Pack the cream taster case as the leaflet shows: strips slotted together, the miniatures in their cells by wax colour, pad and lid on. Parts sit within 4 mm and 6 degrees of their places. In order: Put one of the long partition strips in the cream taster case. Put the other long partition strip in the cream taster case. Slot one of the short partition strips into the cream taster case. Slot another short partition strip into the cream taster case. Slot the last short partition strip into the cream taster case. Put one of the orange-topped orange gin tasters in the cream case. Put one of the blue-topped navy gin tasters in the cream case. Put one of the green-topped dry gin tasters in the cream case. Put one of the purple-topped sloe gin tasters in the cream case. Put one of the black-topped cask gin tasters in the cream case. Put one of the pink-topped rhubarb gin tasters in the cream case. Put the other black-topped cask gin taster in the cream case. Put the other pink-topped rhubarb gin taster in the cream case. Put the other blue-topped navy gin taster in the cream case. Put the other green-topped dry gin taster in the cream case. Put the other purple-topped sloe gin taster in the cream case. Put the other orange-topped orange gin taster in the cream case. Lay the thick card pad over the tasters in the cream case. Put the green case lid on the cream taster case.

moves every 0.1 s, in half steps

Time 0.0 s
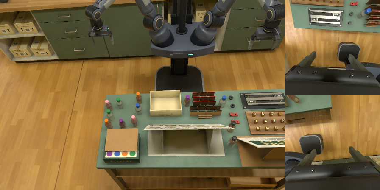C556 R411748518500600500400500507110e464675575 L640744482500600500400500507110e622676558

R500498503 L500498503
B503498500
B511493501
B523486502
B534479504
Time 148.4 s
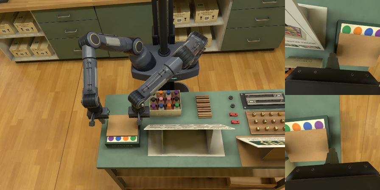C556 R413788401503600500400503503000e409700475 L467788400497600501400497502000e528713449

L504498501
hold
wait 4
R503504500 L501504501
R501512499 L501512499
R501522496 L499524496
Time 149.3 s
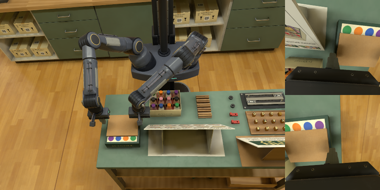C556 R413789401503600500400503502000e409701474 L467789400497600501400497502000e528713448

R500530494 L497530494497502500500
R503532494 L496532496
R506528497 L496528496
R511516500 L493520498
R514508500500502500500 L490510501
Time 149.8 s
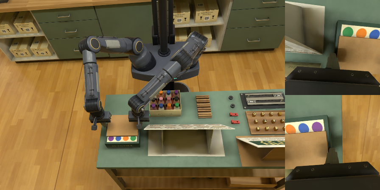C556 R414797400503600500400503503000e409704471 L465797398497600500400498503000e525718447

R513502502 L490502504
R511500503 L493500504
L494498503
hold
hold
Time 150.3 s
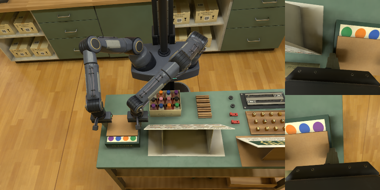C556 R415797400502600500400502504000e409704471 L464797398498600499400498503000e524719447

R513494502 L493492504
R516486502 L491486506
R520474506 L494474508
R527464513 L503464517
R539458529500498497500 L516456531
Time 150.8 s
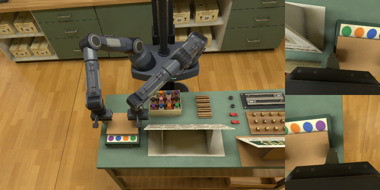C556 R416792401501600500400501504000e410701473 L466792400499600499400499503000e525716448

R553456543 L529454547
R568460559 L546456564
R581464572 L558462577e576426530
R588466579 L565464585
R590466582 L568466585
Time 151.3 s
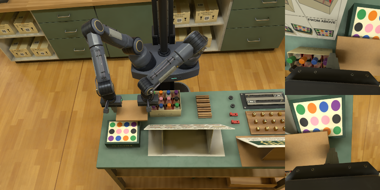C556 R432783418501600500400501504000e415689485 L481783417499600499400499503000e542697456

R593470577 L571470579
R599474568 L577474571
R608482554 L584480558
R612488542e517492500 L591486545
R620494532e514500480 L597492534
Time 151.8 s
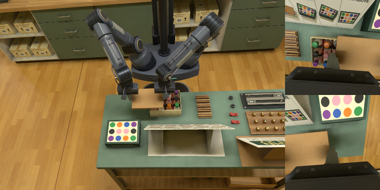C556 R456778432501600500400501504000e422682493 L505779431499600499400499503000e561684470

R621498525 L599496527
R614504520 L590504521
R597512517499498496500 L576510518
R571518513 L549516514
R551520509 L528520509
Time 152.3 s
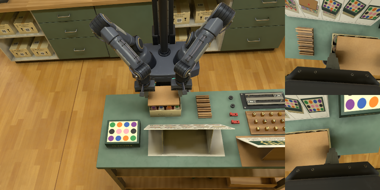C556 R477781437501600500400501503000e427683485 L526782435499600499400499503000e575680480

R531518503 L508518506
R518514502 L496514504500500503500
hold
hold
hold
R513498499 L490500501
